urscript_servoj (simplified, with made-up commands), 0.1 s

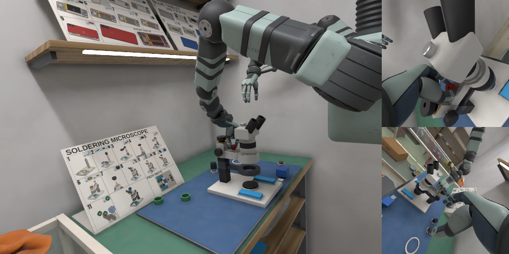R joints 153 42 21 97 18 -60 -99, 471 -239 344, 0 0 -100, 9 100 0, 65, tips 12 1 104, 20 78 106, 6 78 105, -8 34 55. L joints 126 5 28 97 -13 -30 -79, 455 -22 190, 1 1 -100, 16 99 1, 9, tips 13 -25 105, 13 -55 105, 5 -38 58, -9 -35 52. Torso joints 780. Base. Camera 41 677 420, 65 -74 -18, -76 -65 -11
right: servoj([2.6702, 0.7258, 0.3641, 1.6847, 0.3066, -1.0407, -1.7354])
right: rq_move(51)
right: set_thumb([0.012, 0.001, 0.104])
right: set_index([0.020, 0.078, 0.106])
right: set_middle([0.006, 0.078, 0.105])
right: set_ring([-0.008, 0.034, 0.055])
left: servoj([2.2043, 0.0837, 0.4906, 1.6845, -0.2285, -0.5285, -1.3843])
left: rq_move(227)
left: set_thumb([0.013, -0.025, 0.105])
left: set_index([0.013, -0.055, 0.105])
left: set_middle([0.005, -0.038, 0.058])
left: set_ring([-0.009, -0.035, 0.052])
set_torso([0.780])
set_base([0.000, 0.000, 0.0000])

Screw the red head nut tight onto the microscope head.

right: servoj([2.6695, 0.7257, 0.3640, 1.6837, 0.3064, -1.0411, -1.7356])
right: rq_move(52)
right: set_middle([0.006, 0.079, 0.105])
left: servoj([2.2037, 0.0830, 0.4909, 1.6833, -0.2284, -0.5283, -1.3839])
left: rq_move(255)
left: set_thumb([0.010, -0.037, 0.101])
left: set_index([0.016, -0.043, 0.102])
left: set_middle([0.005, -0.038, 0.057])
set_base([0.000, 0.000, -0.0002])
